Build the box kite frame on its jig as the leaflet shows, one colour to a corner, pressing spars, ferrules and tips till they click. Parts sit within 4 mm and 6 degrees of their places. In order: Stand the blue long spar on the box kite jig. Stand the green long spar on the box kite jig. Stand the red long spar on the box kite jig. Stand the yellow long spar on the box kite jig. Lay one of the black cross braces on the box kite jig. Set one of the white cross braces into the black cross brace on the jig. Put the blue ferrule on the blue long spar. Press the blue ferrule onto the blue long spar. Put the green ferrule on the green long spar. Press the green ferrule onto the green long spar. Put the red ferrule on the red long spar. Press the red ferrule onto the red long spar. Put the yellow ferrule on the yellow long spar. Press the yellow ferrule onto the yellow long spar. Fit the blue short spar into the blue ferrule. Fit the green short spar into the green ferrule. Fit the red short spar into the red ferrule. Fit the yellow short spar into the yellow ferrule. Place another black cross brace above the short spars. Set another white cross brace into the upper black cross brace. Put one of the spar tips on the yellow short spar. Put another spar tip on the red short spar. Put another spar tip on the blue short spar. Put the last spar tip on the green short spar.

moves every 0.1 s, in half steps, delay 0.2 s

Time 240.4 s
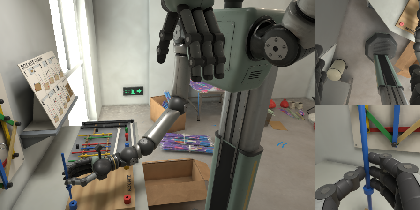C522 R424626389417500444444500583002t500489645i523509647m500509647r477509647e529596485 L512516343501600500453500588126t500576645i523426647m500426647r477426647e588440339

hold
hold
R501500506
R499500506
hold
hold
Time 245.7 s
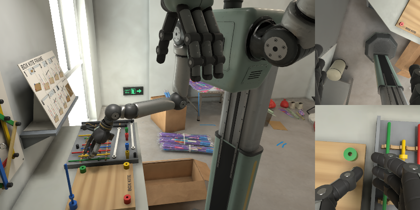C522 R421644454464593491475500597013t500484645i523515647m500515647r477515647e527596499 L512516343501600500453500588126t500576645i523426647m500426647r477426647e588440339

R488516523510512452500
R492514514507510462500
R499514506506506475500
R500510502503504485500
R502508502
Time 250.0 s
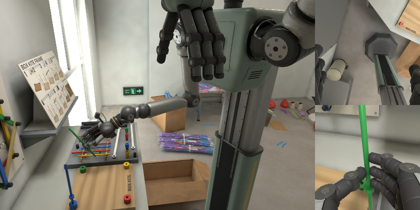C522 R420625443418536456453500588002t500490644i523510646m500510646r477509646e549595509 L512516343501600500453500588126t500576645i523426647m500426647r477426647e588440339

R494502487479488532500
R497510496485494521500
R502514500492496512500
R502510502
R502506502
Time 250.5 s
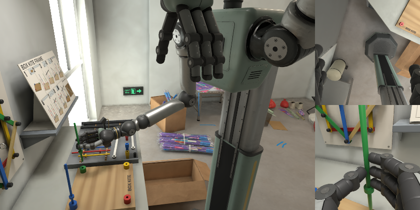C522 R418624439417501445445500583002t500490644i523510646m500510646r477509646e543595509 L512516343501600500453500588126t500576645i523426647m500426647r477426647e588440339

hold
hold
hold
R505516503
R507530505498500502500
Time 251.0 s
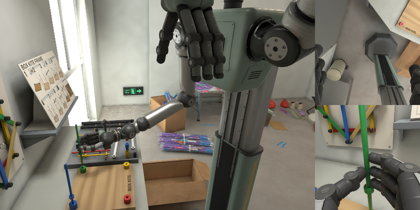C522 R418626439417500444444500583002t500490644i523510646m500510646r477509647e543595509 L512516343501600500453500588126t500576645i523426647m500426647r477426647e588440339

R504526501
R498516498
R496510499
R498508498i500489495m500489495r500489495
R500506500
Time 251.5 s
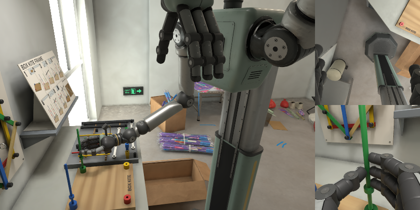C522 R418632438417498444444500583002t500490644i523510646m500510646r477509646e541596508 L512516343501600500453500588126t500576645i523426647m500426647r477426647e588440339

R502506502
hold
hold
hold
R500510502t500522488i500486494m500487494r500486494
R502524502t500524487i500486493m500486494r500486493
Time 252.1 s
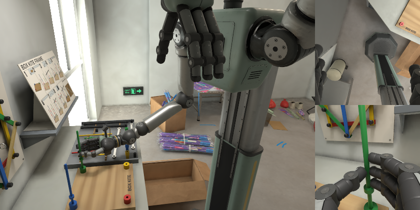C522 R418633438417499444444500583002t500490644i523510646m500509646r477509646e540596507 L512516343501600500453500588126t500576645i523426647m500426647r477426647e588440339

R502526502
R502522502
R502520502
R505522503502500498500
R505516503
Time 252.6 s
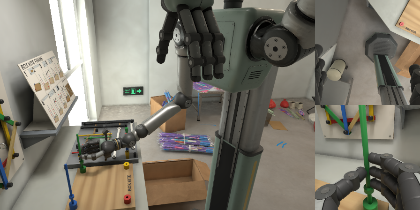C522 R417637438417497444444500583001t500490644i523509646m500509646r477509646e537596506 L512516343501600500453500588126t500576645i523426647m500426647r477426647e588440339

R502506502t500525486i500486494r500486494
R502502502
R502496502
R502496502
hold
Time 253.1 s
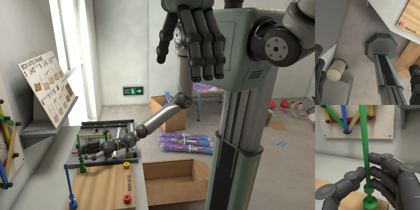C522 R418637438417499444444500583001t500490644i523510646m500509646r477509646e539596506 L512516343501600500453500588126t500576645i523426647m500426647r477426647e588441339

hold
hold
R502496502t500519490i500489495m500489495r500489495
R505496503t500506497i500496498m500496498r500496498
R505498505t500499500i500501500m500501500r500501500
R509498506
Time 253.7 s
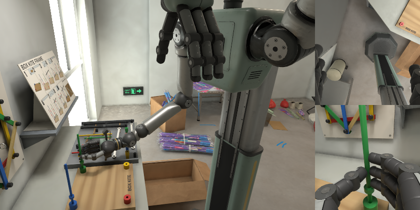C522 R418637439417499444444500583002t500490644i523510646m500510647r477510646e539596507 L512516343501600500453500588126t500576645i523426647m500426647r477426647e588440339

R525498516
R537498526501502496500t500499500i500501500m500501500r500501500
R532498529515512479500t500497500i500503500m500503500r500503500
R519498527526522461500t500496501
R510500531530526450500t500496501r500503500e549492481
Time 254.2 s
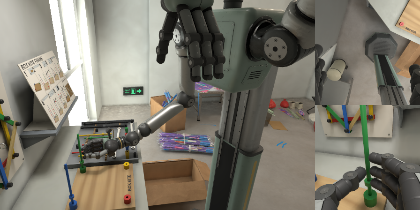C522 R423638443416503446446500584005t500488644i523512647m500511647r477511647e548595509 L512516343501600500453500588126t500576645i523426647m500426647r477426647e588440339

R499504541529528448500e524498473
R490508548529528446500i500501500m500501500r500501500
R487512551527526444500
R483512552527524444500
R481512554526522442500
